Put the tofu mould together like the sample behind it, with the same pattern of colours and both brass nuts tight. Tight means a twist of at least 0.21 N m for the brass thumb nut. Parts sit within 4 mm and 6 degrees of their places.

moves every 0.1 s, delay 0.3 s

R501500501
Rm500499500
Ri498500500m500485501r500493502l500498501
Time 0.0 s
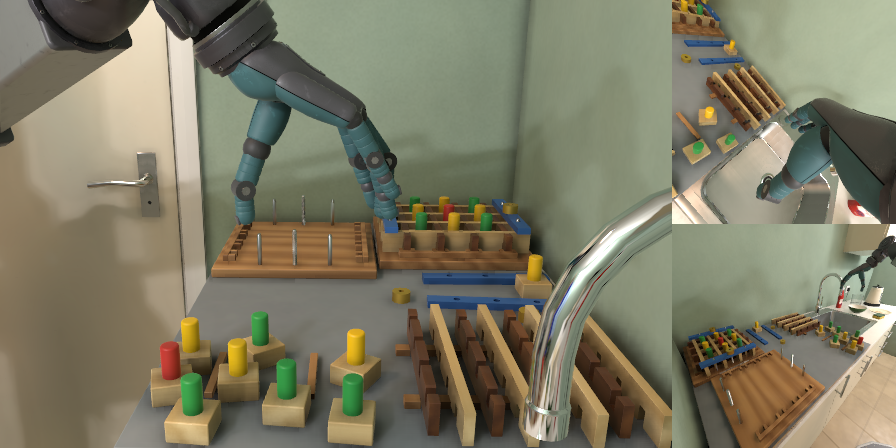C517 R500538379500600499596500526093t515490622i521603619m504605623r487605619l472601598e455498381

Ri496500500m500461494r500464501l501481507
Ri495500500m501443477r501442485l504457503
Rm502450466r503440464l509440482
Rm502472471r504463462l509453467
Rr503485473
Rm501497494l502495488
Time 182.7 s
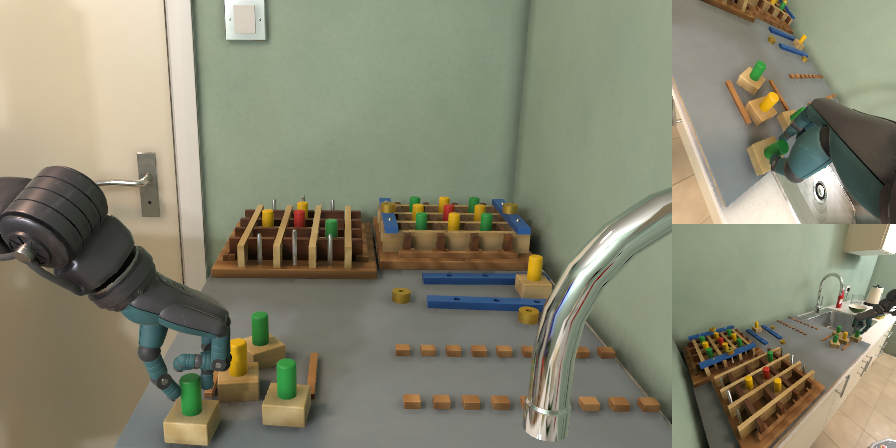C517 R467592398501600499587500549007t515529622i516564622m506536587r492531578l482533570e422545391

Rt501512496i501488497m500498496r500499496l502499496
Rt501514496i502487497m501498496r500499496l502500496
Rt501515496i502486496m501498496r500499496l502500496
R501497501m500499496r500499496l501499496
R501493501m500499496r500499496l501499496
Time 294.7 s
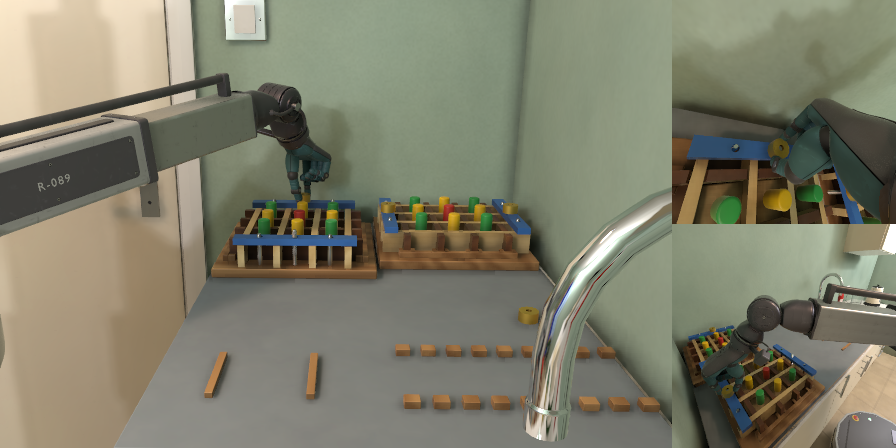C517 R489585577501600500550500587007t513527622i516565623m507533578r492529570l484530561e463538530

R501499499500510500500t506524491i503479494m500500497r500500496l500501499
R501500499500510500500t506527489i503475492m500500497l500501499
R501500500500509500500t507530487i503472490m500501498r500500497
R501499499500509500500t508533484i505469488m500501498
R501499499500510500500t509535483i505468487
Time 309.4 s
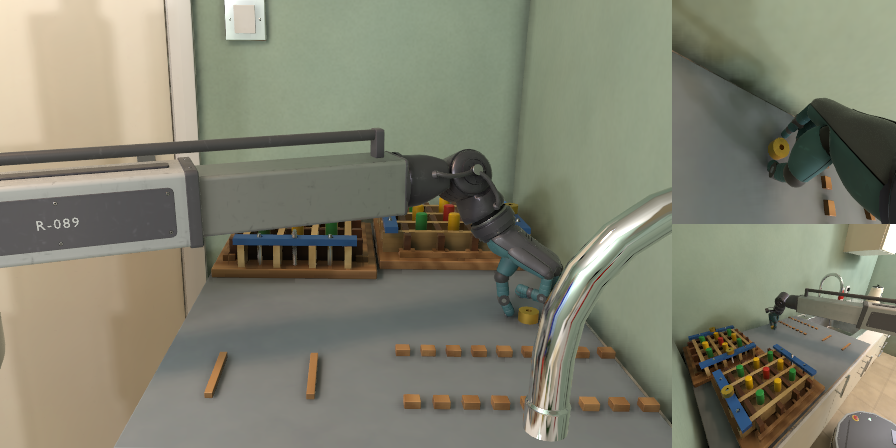C517 R578602469500600499596500473021t515520622i515575623m506536587r492531578l482532570e526553465

Rt500510500i500491500
Rt500511500i501490499
Rt500512500i501489499
Rt501503499i501497500m500500499r500500499
Rt502507497i501492499m500499497r500499497l501500498
Rt502511495i502488498m500498496r500499496l502499496
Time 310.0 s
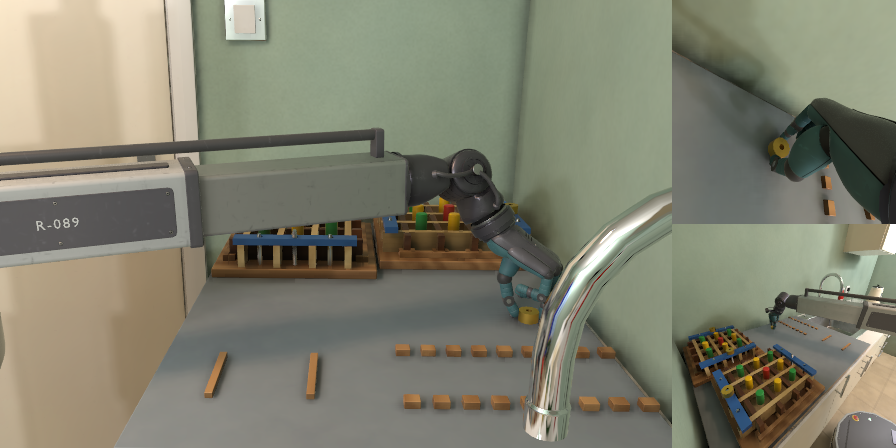C517 R578602469500600499596500473009t514528623i515567623m506536587r492531578l482532570e526553465

Rm500498496r500499496
Rt502515495i502486497m500498496r500499496l502499496
R500497499t501514496m500498496r500499496l501499496
R500493499m500499496r500499496l501499496
R499483500m500499496r500499496l501499496
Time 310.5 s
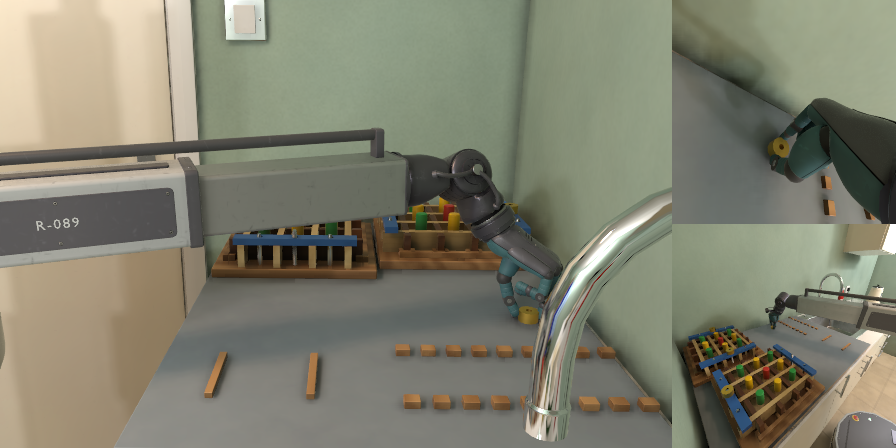C517 R578602469500600499596500473007t515528622i516567623m506534583r492530575l483531567e526553465

R497471501m500499496r500499496
R489461505m500499496r500499496l500500498
R479457511m500499496r500499496
R467460517
R459468520t502514495m500500497r500500496l500501499
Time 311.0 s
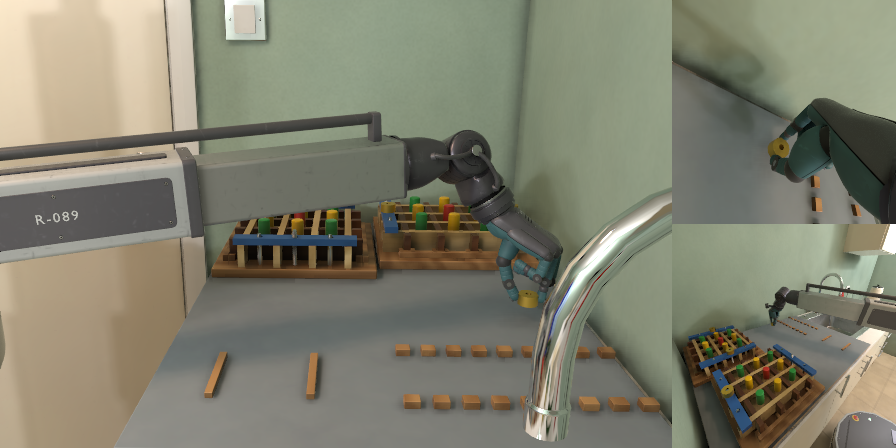C517 R577594469500600500596500473006t514528622i516566623m507532576r492529569l484529560e525547465

R454476523
R452483524500500501500
R450489525t503514496m500501498r499501498l501501499
R449493525
R448497526
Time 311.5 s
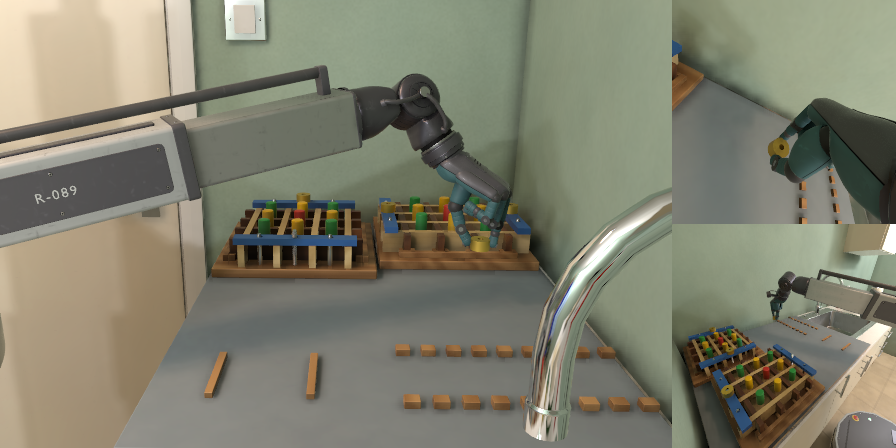C517 R558576479501600499596499473006t514528622i516566623m507532572r492528565l483530558e509532473

R448499526
R448499526
R449500526
R449500526
R449501526
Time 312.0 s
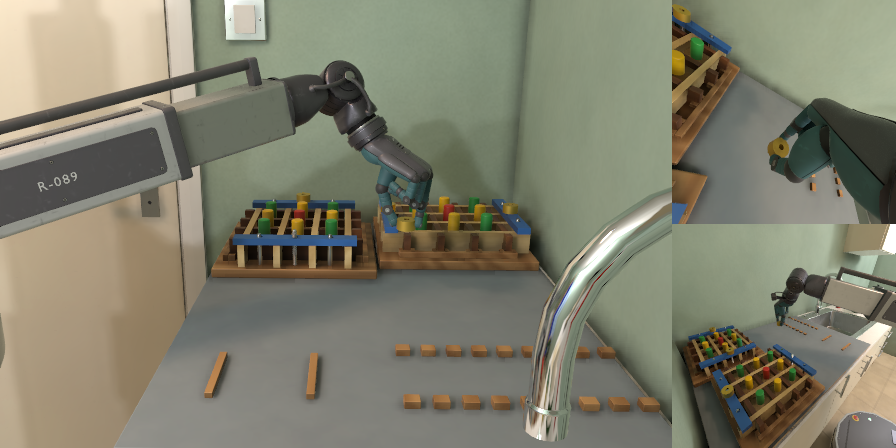C517 R531574493501600499596499473007t515528622i516566623m507533570r492529564l483531556e484529483

R449501525
R449501526
R453501524
R459501521
R470503515
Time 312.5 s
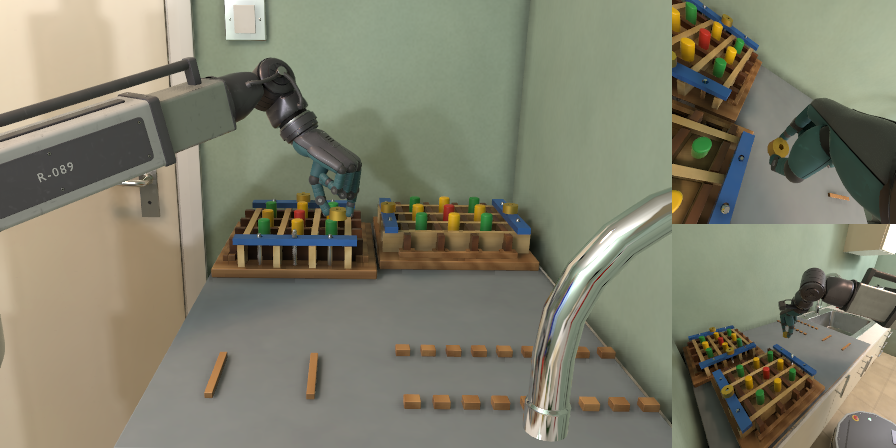C517 R504574507501600499596499473007t515528622i516566623m507533570r492529564l483531556e460529493

R483507508
R494508503
hold
hold
hold
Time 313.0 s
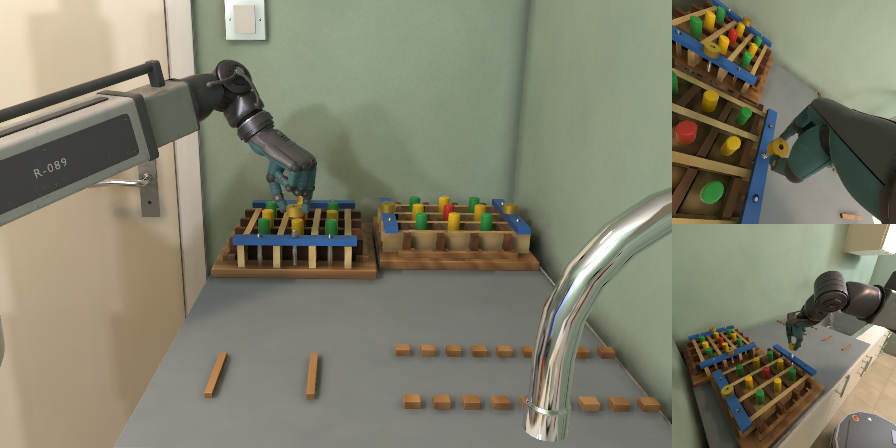C517 R488575515501600499596499473007t515528622i516566623m507533570r492529564l483531556e444531500

hold
hold
hold
R502500499
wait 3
R501501499
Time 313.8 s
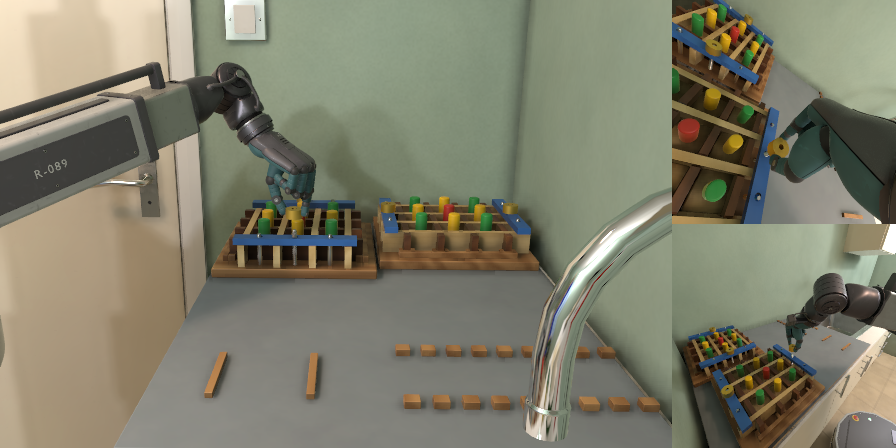C517 R488576515500600500596500473007t515528622i516566623m507533570r492529564l483531556e444532500

R501503499
R501505499
R501506499
R501506499499500500500
R501505499
R501505499
R501506499
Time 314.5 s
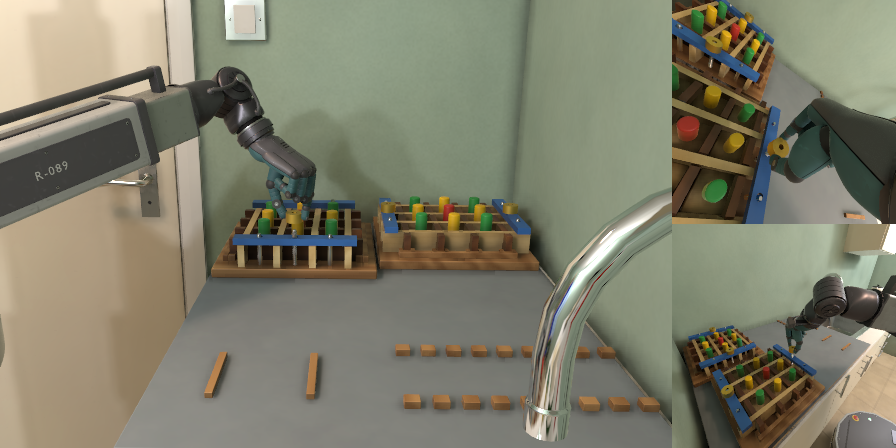C517 R488578515500600499596500473007t515528622i516566623m507533570r492529564l483531556e444533500

R501506499
R501506499
R501505499
R501505499
R501505499
